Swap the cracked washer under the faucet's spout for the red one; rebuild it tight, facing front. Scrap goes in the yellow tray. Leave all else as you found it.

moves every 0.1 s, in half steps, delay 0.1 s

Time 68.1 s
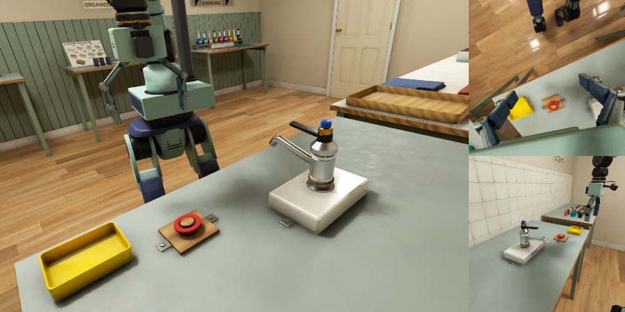C526 R452544397500600501586500551138e438429471

hold
B501498501
B505493505
B511487509
B516480514
B520475517
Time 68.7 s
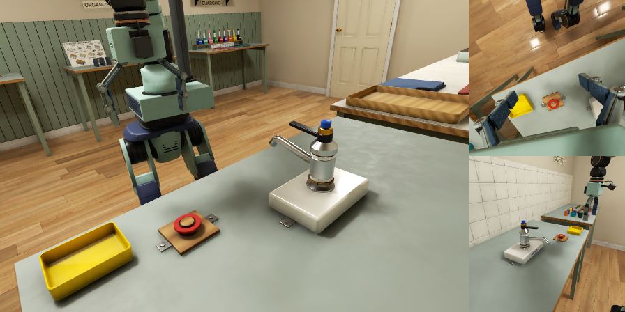C526 R452544391500600500584500554138e436429465

B523471520
B526469522
B527468523
B527467523
B525468521
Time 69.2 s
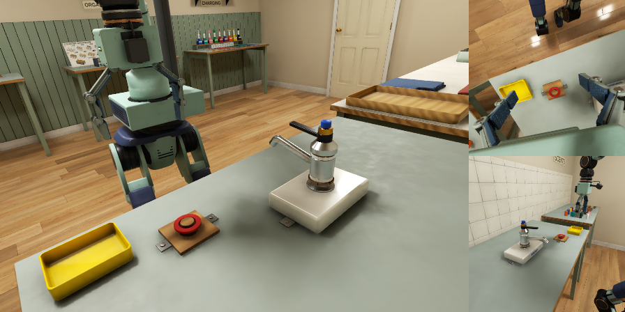C526 R454545372500600501580500560138e433429445

B524471520
B521475518
B516480515
B511486510
B506492505
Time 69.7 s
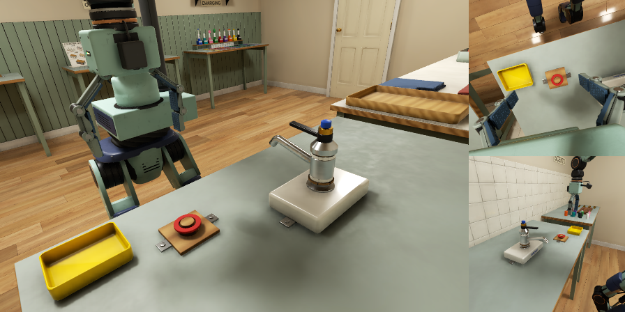C526 R457545359500600501576500565138e431429429

hold
hold
hold
hold
hold
R526494505500500500460
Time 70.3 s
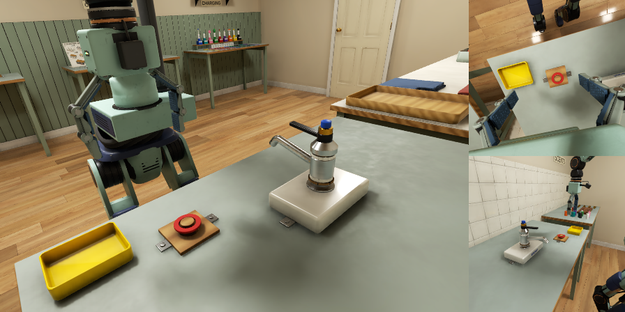C526 R457545358500600501576500565138e431429429

R556486513500500500460
R579480518500500500460
R595476520500500500460
R603474524500500500460
R603474524500500500460
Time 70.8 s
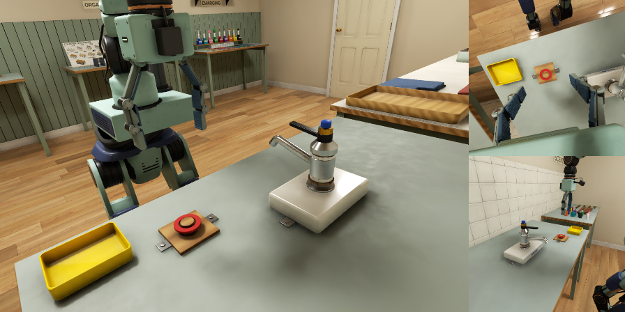C526 R476540362499600500576500565092e436430429

R604474522501500498460
R603474521501500498464
R604474522
R603474524
R601474522
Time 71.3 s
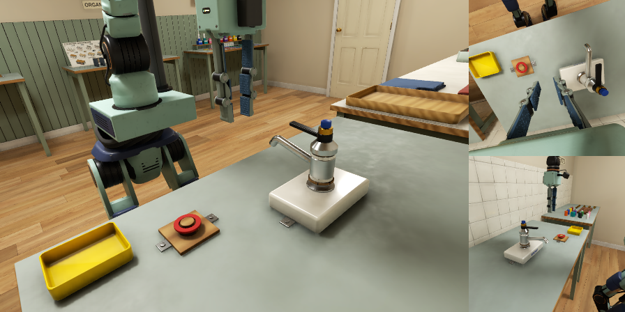C526 R505532369499600501576500565034e447434425

R601474522
R606474523
R603476524
R600478521
R589484518
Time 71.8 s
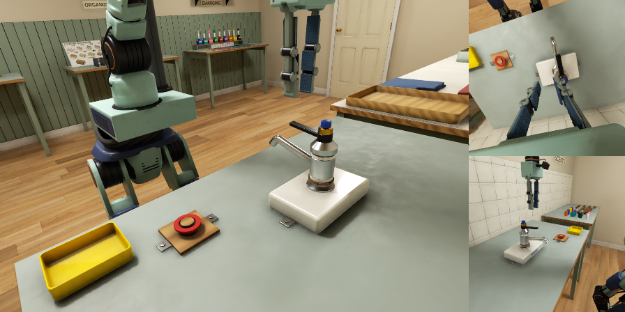C526 R534525375499600501576500565034e463442421

R560506513
R531528506
R512522501
R504508501500500497500
hold
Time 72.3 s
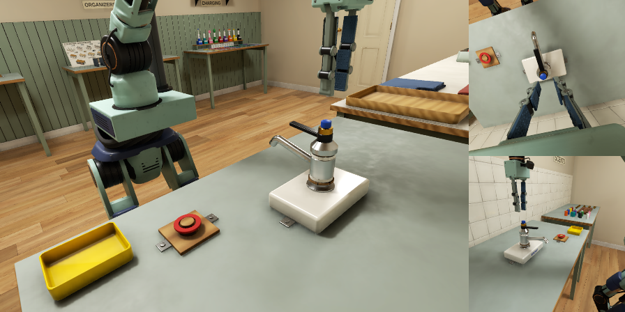C526 R546528377499600500576500565034e469447419

hold
hold
hold
hold
R491522495
R486544492
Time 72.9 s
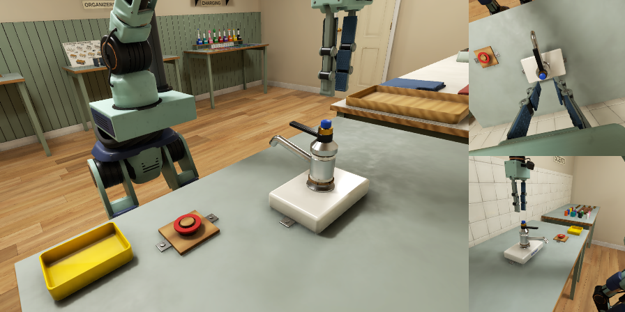C526 R546528377500600500576500565034e469446419

R487556490
R490558493
R494548495
R497534498
R500516500
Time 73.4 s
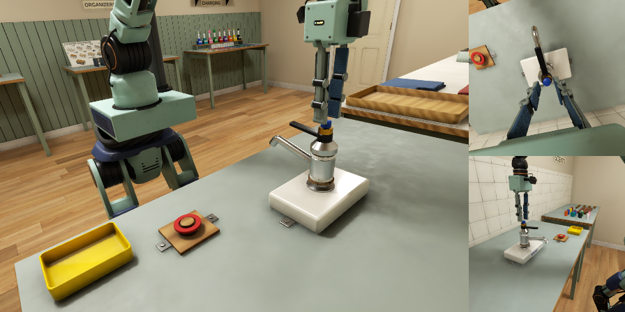C526 R543542375500600500576500565034e469448417

hold
hold
R500500500500500500466
hold
hold
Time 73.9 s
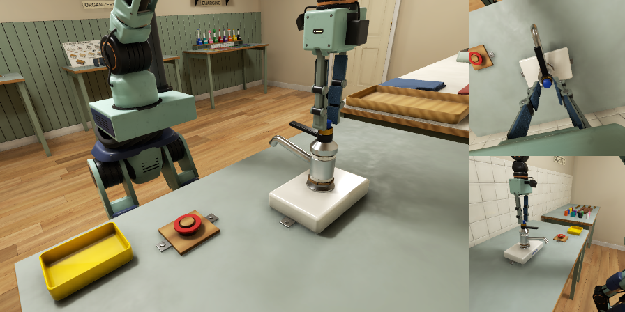C526 R543543375500600500576500565024e469448417

hold
hold
hold
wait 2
R498488499
R497472500
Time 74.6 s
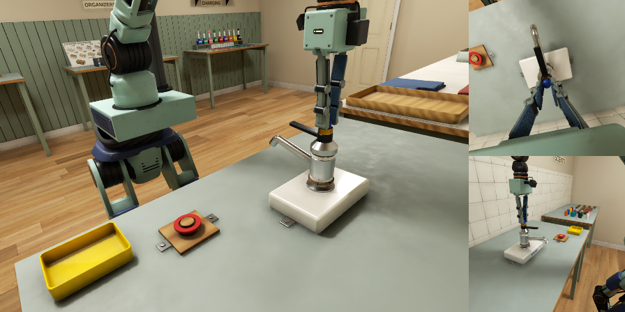C526 R543543376500600500576500565019e469448417

R498454503
R497446513
R501462541
R501476574
R500494596
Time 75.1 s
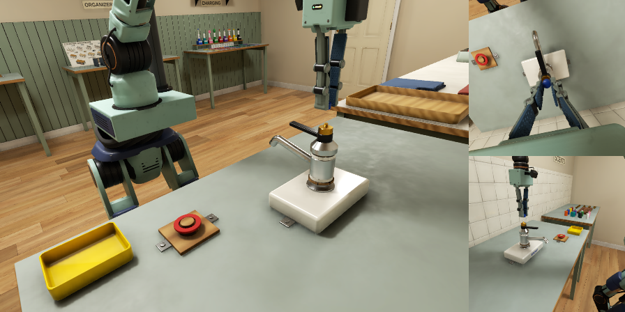C526 R543533381500600500576499565019e466443423

R499514603
R498538594
R499558587
R498578564
R500594543
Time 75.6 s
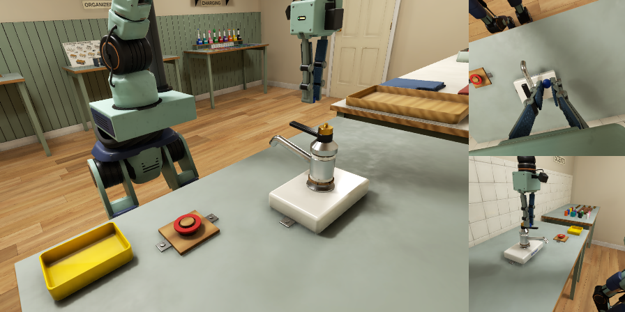C526 R542542407500600500576500565019e465439432

R500604523
R501608511
R500606503
R500604500
R500592500e537538478
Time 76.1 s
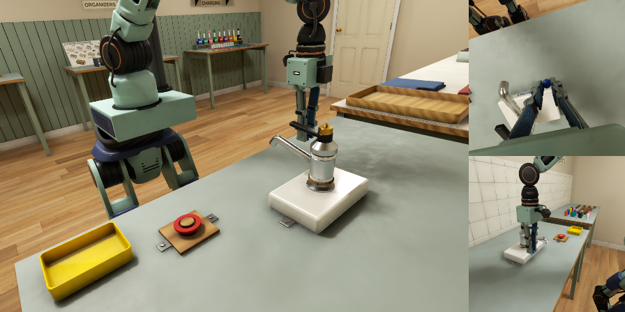C526 R542571412500600500576500565019e476448428

R500574500e529534482
R498556499e524526488
R501538498e516518495
R500518500e508510499
Re501502498
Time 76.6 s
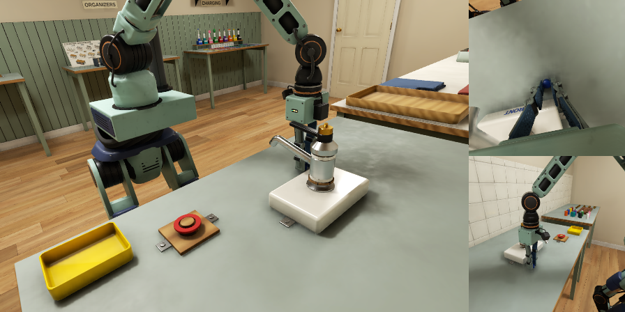C526 R542587412500600500576500565019e482454425

hold
hold
R500506500500500500515
hold
hold
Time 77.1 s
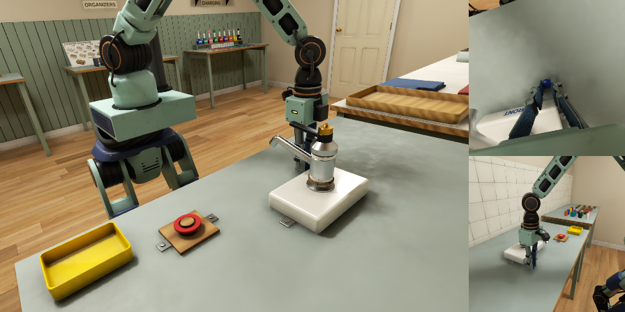C526 R542588412500600500576500565022e482454425

hold
R500502500
hold
hold
R500476500
R500448500
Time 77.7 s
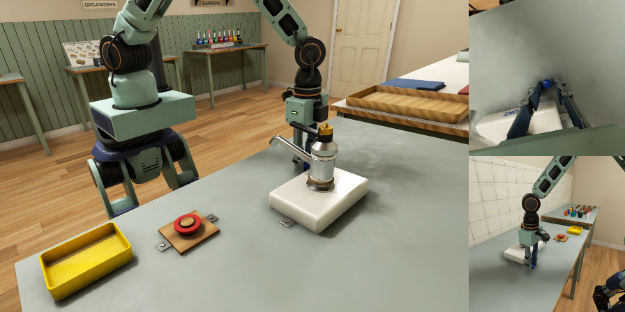C526 R542586412500600500576500565034e481453425

R499420502
R500406500
R500404500
R499414502500502503500
R500434500500510503500
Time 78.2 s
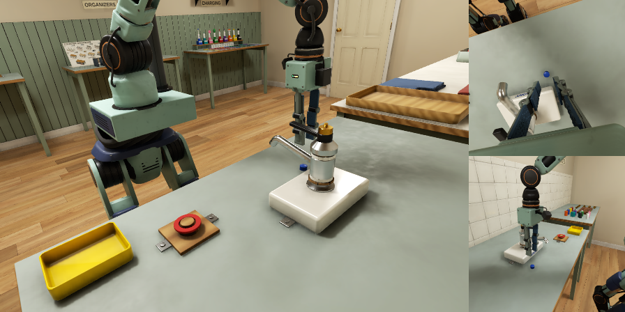C526 R542562412500600500576500565034e471443430

R501452498500522500500
R501452496500548500500
R500440493500576500500
R500438487502592501500
R500444477503596500500
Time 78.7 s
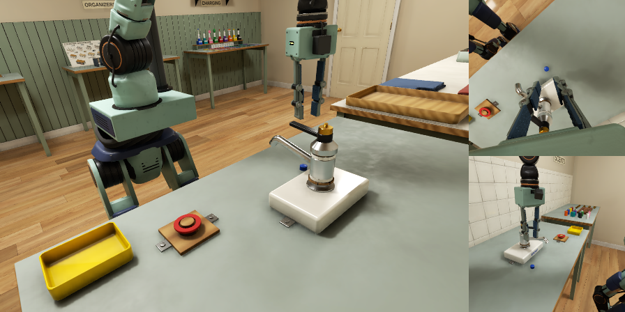C526 R542547410500600500599500516034e466439435

R502450468501600498500
R501456466500602500505
R502466458502600501500
R502474451502600501500
R500482444500600500500
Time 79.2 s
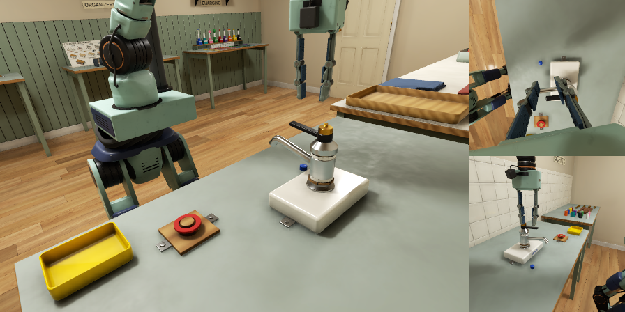C526 R542535399500600501569500428039e467439437

R502486441500600500500
R502492436500600500500
R502498431500600500500
R501508430500596500500
R500518437500586500500
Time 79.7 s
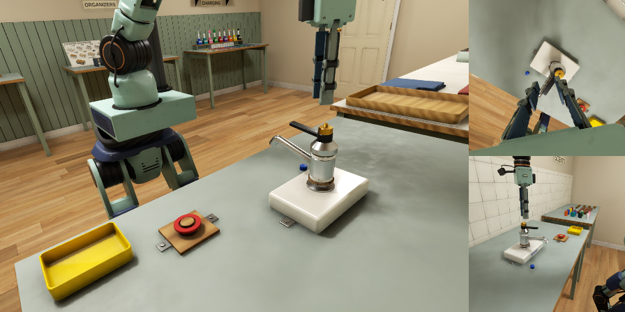C526 R543534381500600500482500402039e474444433

R502538458500558500500
R503554480498528499500
R499550494498510499500
R500536500500502500476
R500518500
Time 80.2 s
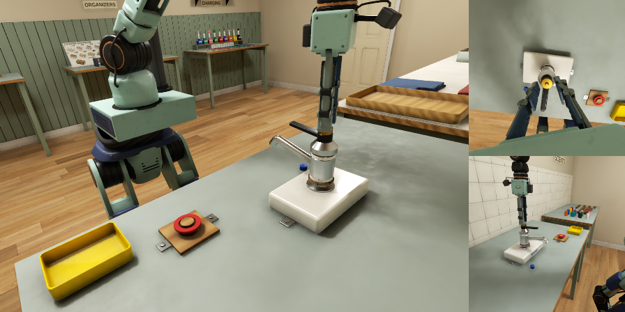C526 R543545376500600501454501411038e479449430

hold
hold
hold
hold
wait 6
R499498502497474500500
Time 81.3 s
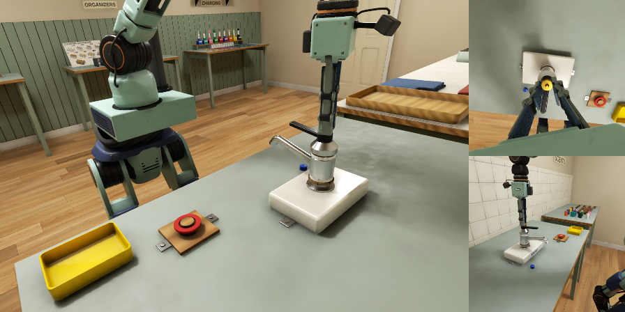C526 R543546376500600501455501411024e479449430

R499498502497444500500e487494487
R499498502500418500500
R499498502500402500500
R499498502500394500500
R499498502500392500500
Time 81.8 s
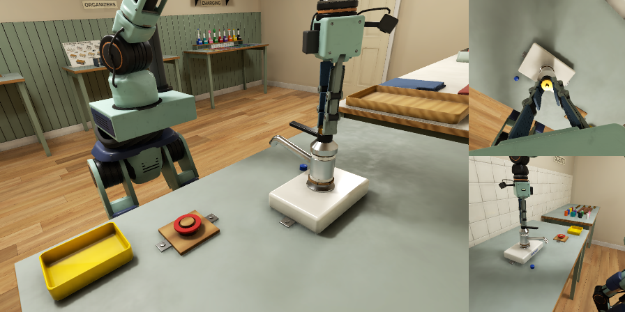C526 R543546376500600500520500402024e476448426

R499498502500390500500
R499498502499392502500
R499498502499392502500
R499500502500390500500
R497500500500390500500
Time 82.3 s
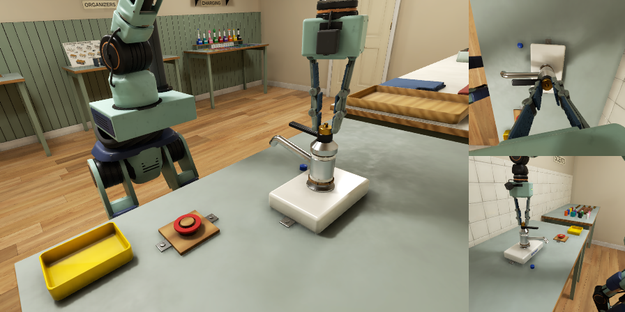C526 R543546376500600500595500467024e472448421

R497500500500392500500
R497500500500392500500
R498500499500392500500
R497500498500390500500
R497500498499394502500
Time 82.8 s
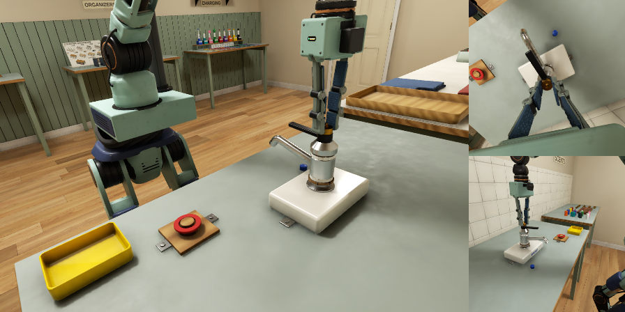C526 R542546376500600500576500565024e468448415

R497500498499394502500e484506475
R497500498500392500500
R497500498500392500500
R497502498498390499500
R497502498497392500500
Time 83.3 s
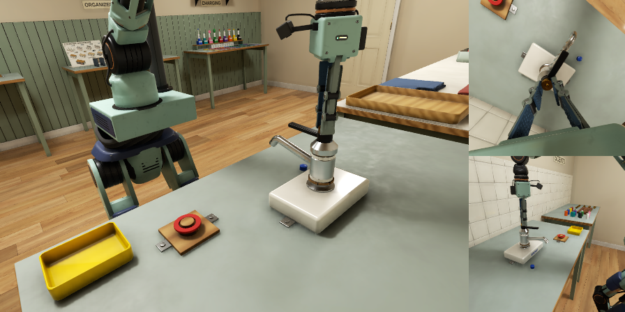C526 R542546376500600500483500599024e464450409

R497502498499392502500
R497502498499392502500
R497502498499392502500
R497502498499392502500
R498502499499392502500
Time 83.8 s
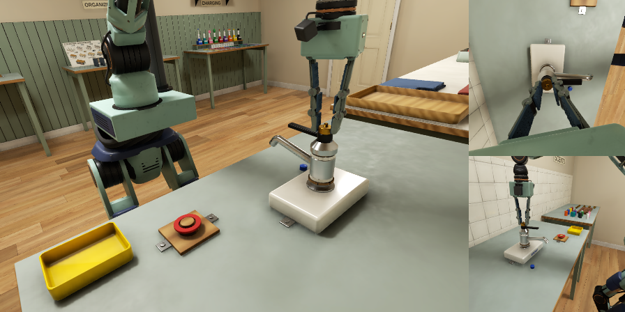C526 R543546375500600500407500536024e462453403

R498502499499394502500e489520471
R498502499499390502500
R497502500500390500500
R497504500500396500500
R497504500500412503500
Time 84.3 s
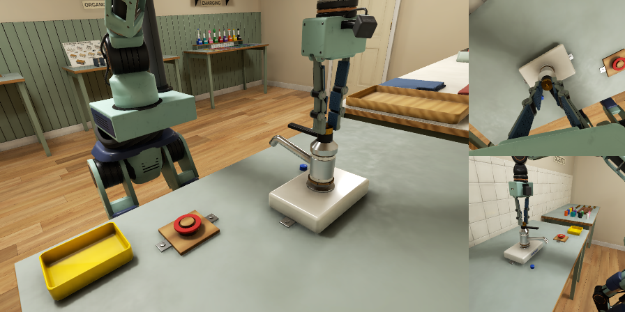C526 R543545375501600500421501439024e459458396

R497504500500432503500
R497504500499464502500
R497504500500488500500
hold
hold
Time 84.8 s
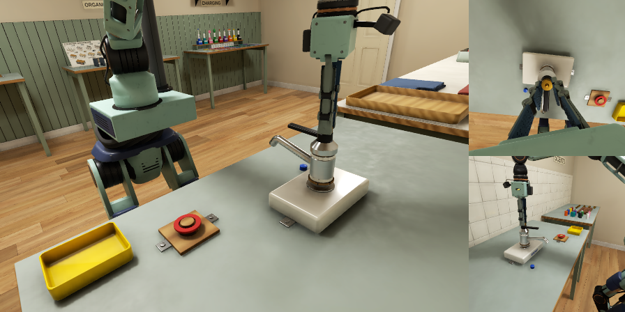C526 R543545376501600500453500412024e458460394

R497504500500500503515
hold
R497504500500502500500
hold
hold
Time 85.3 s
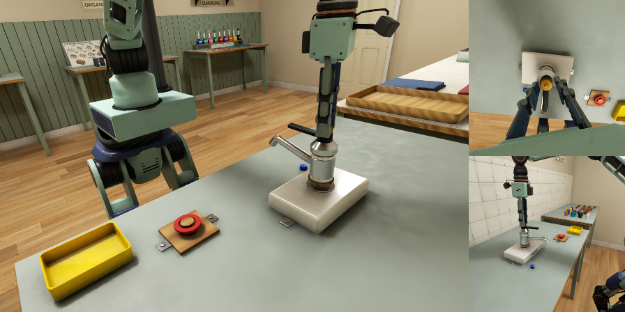C526 R543546376500600500453500412040e458460394

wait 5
R502500501
hold
hold
hold
R500500500500526500500
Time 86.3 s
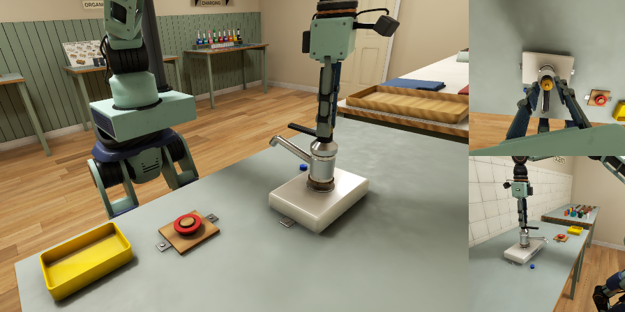C526 R543546376500600500453500412040e458460394

R500500500500556500500
R500500500500582500500
R500500500500598500500
R500500500500606500500
R500498500500610500500
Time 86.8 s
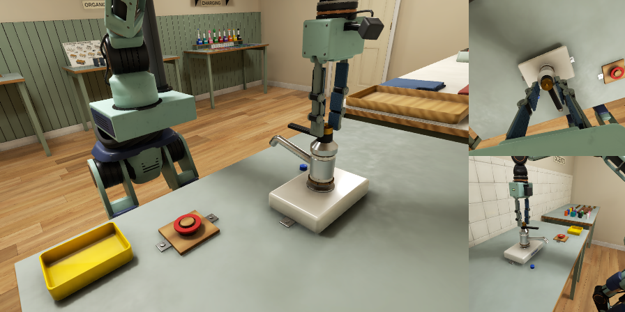C526 R543546376500600500408500461040e461456399

R500498500500610500500e508488519
R500500500500610500500
R501500498500610500500
R500498500500608500500
R500500500500608500500
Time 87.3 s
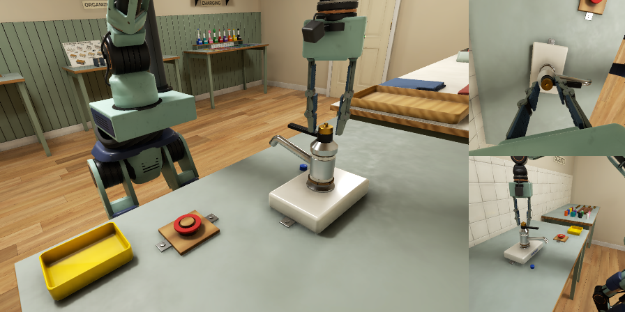C526 R543546376500600500421500561040e464452406

R500500500501608498500
R500500500501610498500
R498500499500610500500
R501500498500610500500
R501500498500608500500
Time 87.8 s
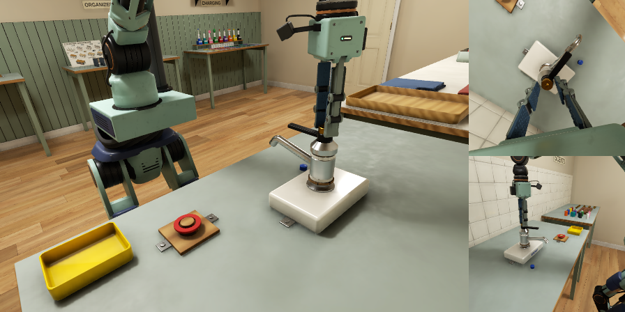C526 R543546376500600500513500599040e467450412

R498500499500608500500
R500498500500608500500
R500498500500608500500
R500500500501608498500
R499500502501608498500
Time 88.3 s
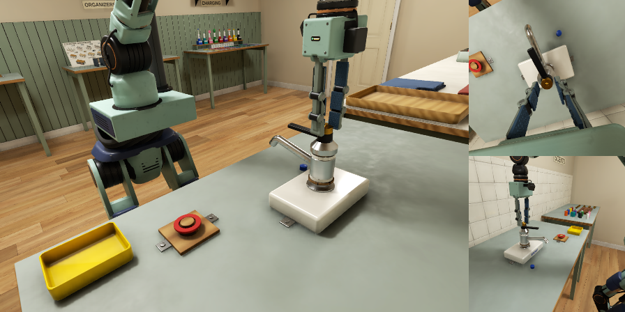C526 R543546375500600500592500539040e470448418

R499500502502608501500e509498515
R500500500502610501500
R498500499500610500500
R499500502500610500500
R499500502500608500500
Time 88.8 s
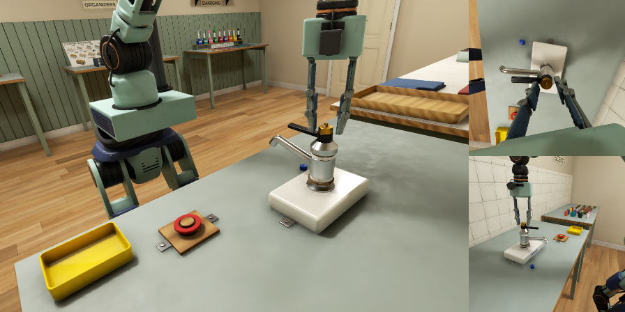C526 R543546376500600500580500440040e474448423

R500500500500608500500
R500500500501610498500
R499500502501610498500
R499500502500606500500
R500500500500592500500
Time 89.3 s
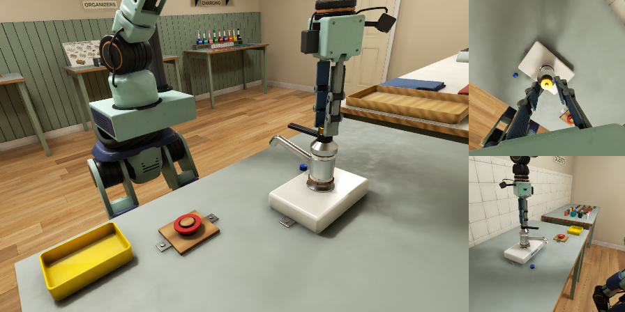C526 R542546376500600500489500401040e477448429

R500500500500568500500
R500500500502538501500
hold
hold
R498500499498500499476
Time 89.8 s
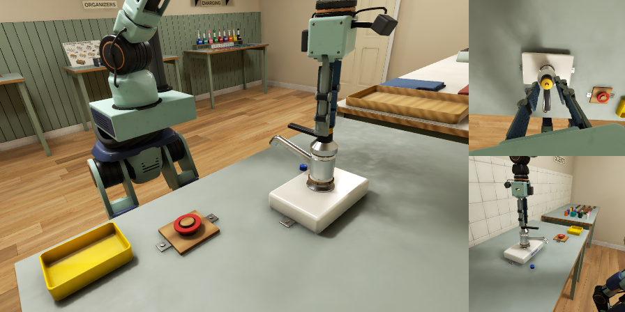C526 R542546376500600501448500414040e479449431

hold
hold
hold
hold
hold
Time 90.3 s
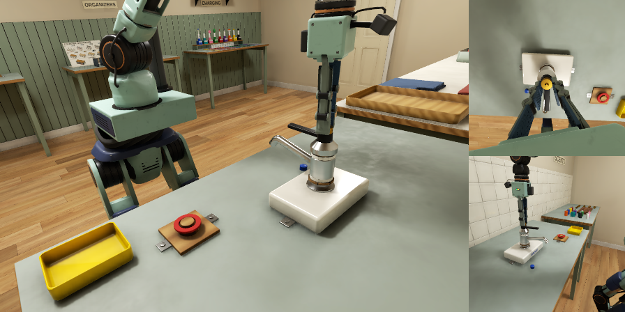C526 R542546376500600500448500414025e479449431

hold
hold
R500500500500474500500
R500500500499444502500
R500500500499418502500
R500500500499400502500
